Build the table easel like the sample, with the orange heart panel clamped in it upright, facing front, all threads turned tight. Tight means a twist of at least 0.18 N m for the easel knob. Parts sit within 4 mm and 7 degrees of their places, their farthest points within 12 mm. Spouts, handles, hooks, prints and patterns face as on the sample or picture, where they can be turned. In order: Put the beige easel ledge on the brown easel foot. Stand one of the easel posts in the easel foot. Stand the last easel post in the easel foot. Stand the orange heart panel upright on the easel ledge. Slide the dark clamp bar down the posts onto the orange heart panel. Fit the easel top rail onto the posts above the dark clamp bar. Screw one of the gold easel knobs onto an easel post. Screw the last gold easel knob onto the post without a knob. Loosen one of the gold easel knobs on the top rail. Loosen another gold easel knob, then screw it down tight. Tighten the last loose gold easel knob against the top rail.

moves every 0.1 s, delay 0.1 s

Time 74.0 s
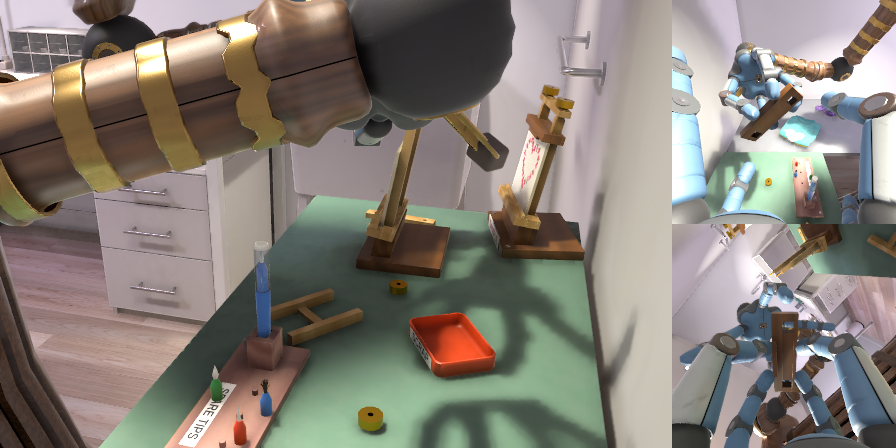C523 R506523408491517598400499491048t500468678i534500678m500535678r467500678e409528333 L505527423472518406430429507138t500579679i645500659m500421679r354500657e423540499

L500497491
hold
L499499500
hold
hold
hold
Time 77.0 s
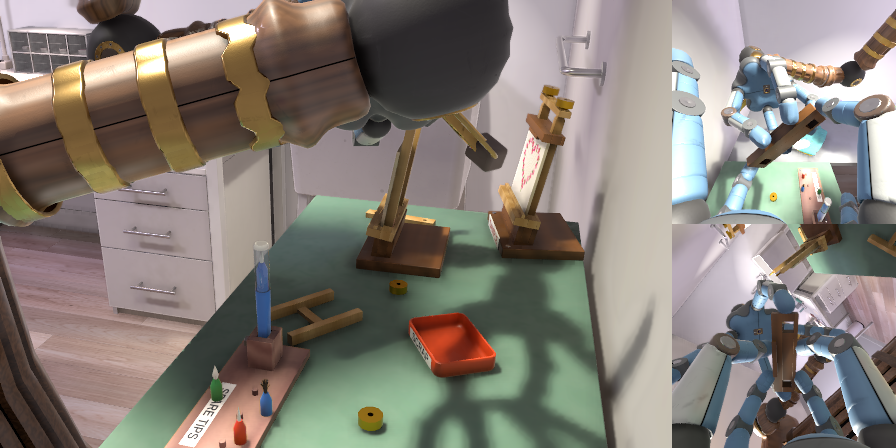C523 R506523408491517598400499491048t500468678i534500678m500535678r467500678e409528333 L507525412473518405430429506117t500568678i638500664m500432679r359500661e426539496

Li497500502r508500506
Li499500501r508500505
Lr508500505
Rt501505498i493498497m498492497r507502497 Li497500502r508500505
Rt500502499i497499499m499497499r503501499 Li498500501r508500504
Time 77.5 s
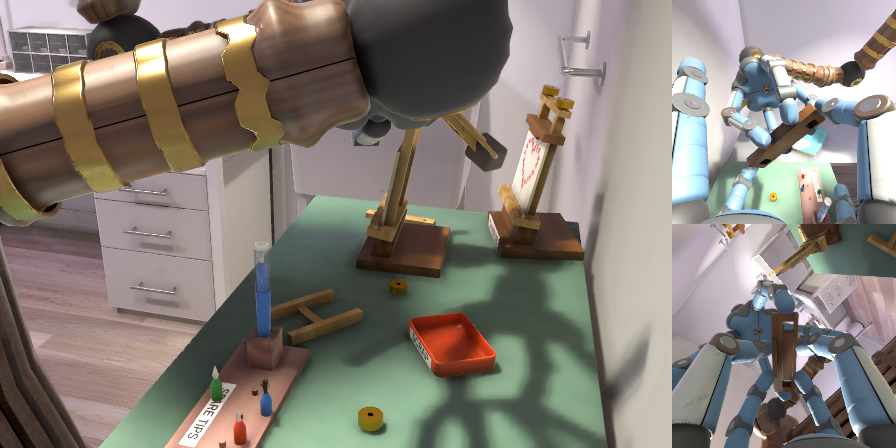C523 R506523408491517598400499491048t500468678i534500678m500535678r467500678e409528333 L507525412473518405430429506117t500568678i630500670m500432679r372500670e426539496

Rt500499500i501500500m500501500r499500500 Lr508500504
Rt500499500i501500500m500501500r499500500 Li498500501r507500504
Rt500498500i502500500m500502500r498500500 Li496500502
Rt500497500i502499500m500502500r497501500 Lr505500503
Rt500493500i506499500m499506500r493501500 Li496500502
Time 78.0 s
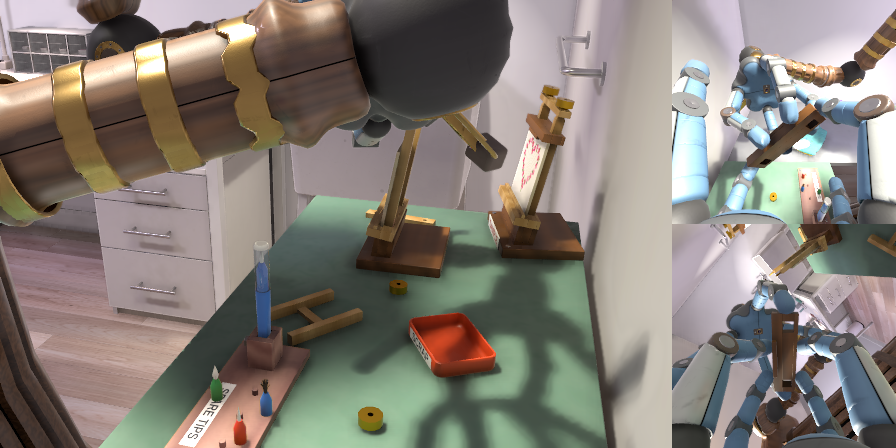C523 R506523408491517598400499491051t500466679i536501678m500537678r465500679e409528333 L507525412473518405430429506117t500568678i627500672m500432679r381500675e426539496

Rt500488500i512499500m500512500r488500500 Li496500502
Rm500509500 Li496500502
Ri506500500 Li496500502
Rt500498500r497500500
Li497500501
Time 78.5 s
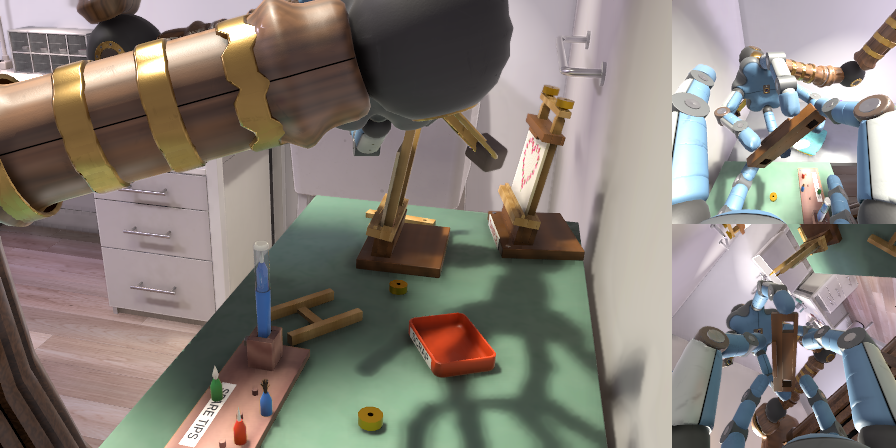C523 R506523408491517598400499491075t500453679i548500678m500547678r453500679e409528333 L507525412473518405430429506117t500568678i620500676m500432679r384500677e426539496

hold
Li497500501
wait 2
R499499500
R500497491
R500496482
R501495477
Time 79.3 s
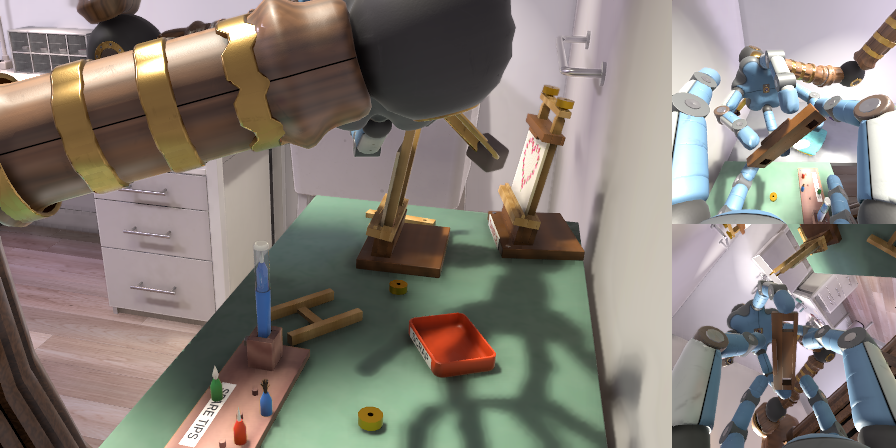C523 R506523405491517598400499491075t500453679i548500678m500547678r452500679e409527332 L507525412473518405430429506116t500568679i616500677m500432679r385500677e426539496

R501495476e503492485 L499500501500500499500
R499497479497501499500e500491485 L500500504501500495500
R498499482493502499500 L501500507502500491500
R496501488489504499500 L502500510502500487500
R495504491486505498500 L503501512503501484500
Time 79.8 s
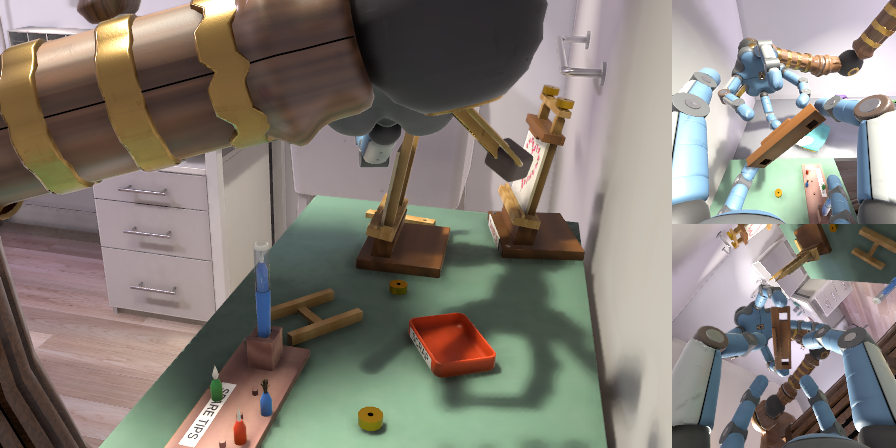C523 R506522393494524597400499494075t500453679i548500678m500547678r452500679e407523325 L508526413475523406423436505116t500568679i616500677m500432679r385500677e426539496

R494505493484506497500 L504501513504502483500
R494505494483506497500e489493487 L504500512504502482500
R494505494483506498500e490492486 L504501512504502483500
R494506494483506498500e491492488 L504501512505503483500
R494507495483506498500 L504501512505503483500
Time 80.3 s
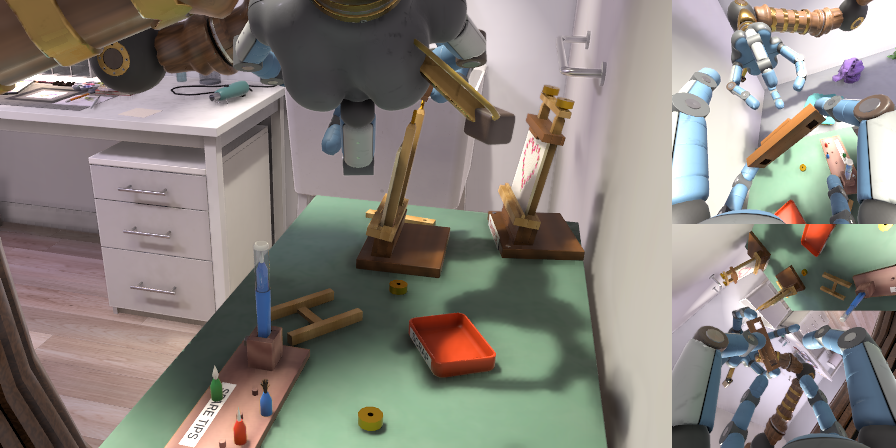C523 R504526389505549587400503504075t500453679i548500678m500547678r452500679e401521320 L511527419481535408408461504116t500568679i616500677m500432679r385500677e427539496

R494506495483506497500 L504501512505504483500
R493506495483505497500 L504501512505504484500
R493506495483505498500 L504501512505504484500
R494506495483506498500 L504502512506505484500
R494506495483506497500 L504501512506506484500
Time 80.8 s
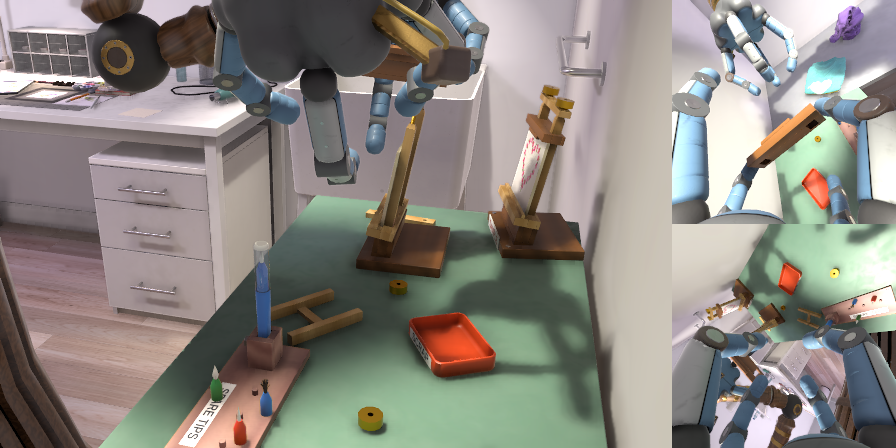C523 R502531384518576563402512514075t500453679i548500678m500547678r452500679e396517314 L514529426489550414401495510116t500568679i616500677m500432679r385500677e428539497

R494507495483506498500 L503501512506506484500
R494507495483506498500 L503501513506506485500
R494506496483506498500 L504501514507507485500
R494507496482506498500 L504501515507507485500
R495507496482506497500 L504501515507507486500
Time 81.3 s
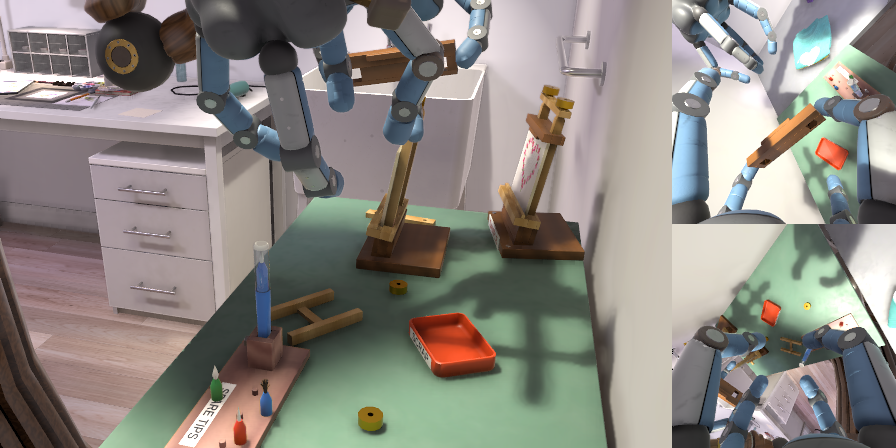C523 R500535380527589537404521520075t500453679i548500678m500547678r452500679e396514311 L516530432495561421404520522116t500568679i616500677m500432679r385500677e429538496

R494507495483506497500 L503502516507508487500
R494507495484506498500 L504501516508508486500
R495506496485505498500e516498499 L504501517508508486500
R496504498489503499500 L503501517508509487500
R497502500493502499500 L503502517508509487500
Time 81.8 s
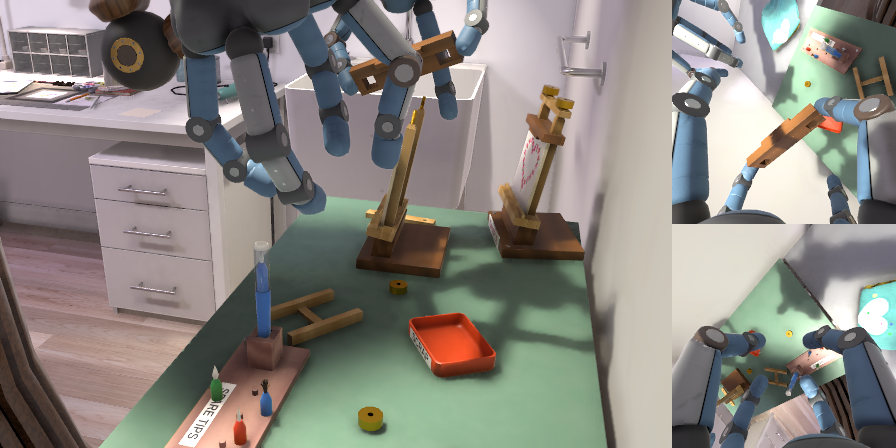C523 R498540375534594502408533522075t500453679i548500678m500547678r452500679e402511308 L520532442503573432419542542116t500568679i616500677m500432679r385500677e431538497

R498501500 L503502517508508488500e503500510
L503501517507507489500e503500514
R499499501499500500500 L503501518507508489500e503499515
L502501517507508490500e503499513
R499500502 L502502517507508491500e503500512
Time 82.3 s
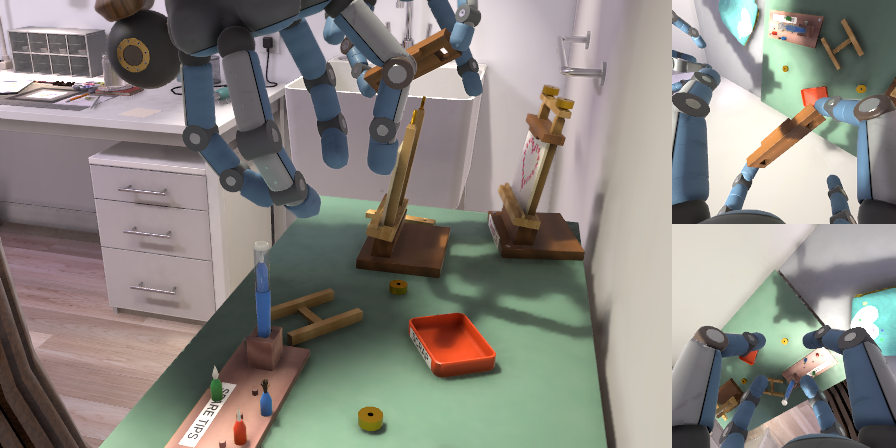C523 R497540374535594497409535521075t500453679i548500678m500547678r452500679e404511308 L522533451510581442438550560116t500568679i616500677m500432679r385500677e432538503

L503502517508508491500e503500512
L503501517508508490500e502499512
L502500519508508490500e501499512
L502501520508509491500e502499513
L503502521509510491500e503499514
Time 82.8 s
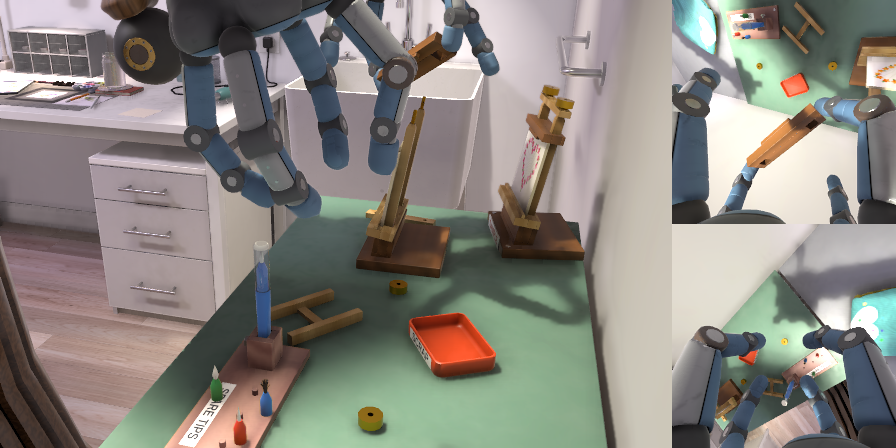C523 R497541374535594497409534521075t500453679i548500678m500547678r452500679e404511308 L524534461517587453458549576116t500568679i616500677m500432679r385500677e432538510

L503502522510510491500e502498515
L503501522510510491500e502498515
L503501523510511492500e502498515
L503502523511512492500e502498514
L504502524511511492500e501498513
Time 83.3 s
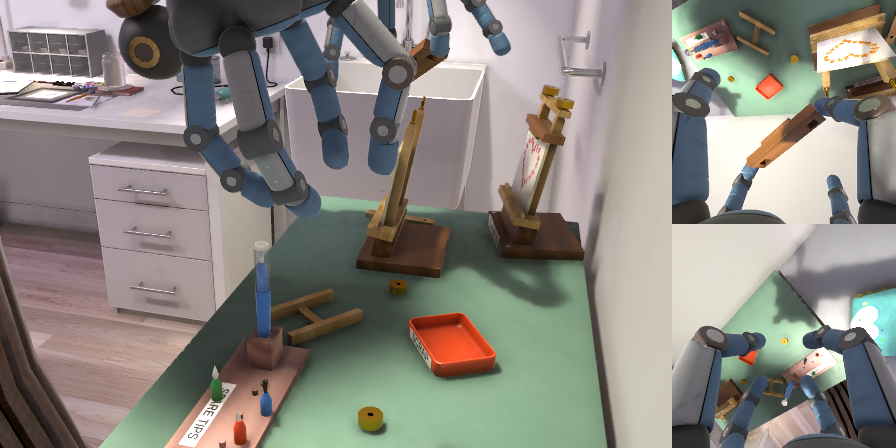C523 R497541374535594497409534521075t500453679i548500678m500547678r452500679e404511308 L526536472522591464480540589116t500568679i616500677m500432679r385500677e432538516

L504502524511511493500e501499512
L503502523512512493500e500499510
L503502523512512494500
L503502523512511494500
L503503523512511494500
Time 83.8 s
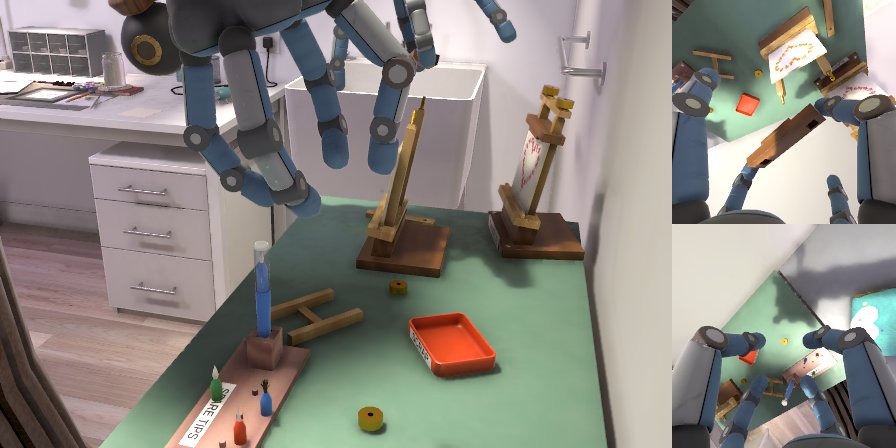C523 R497541375535594497409534521075t500453679i548500678m500547678r452500679e404511308 L529537485528594479506520598116t500568679i616500677m500432679r385500677e431537521

L502504522511510495500
L501508518509508497500
L498516511506505498500
L496520506503502499500
L496516502
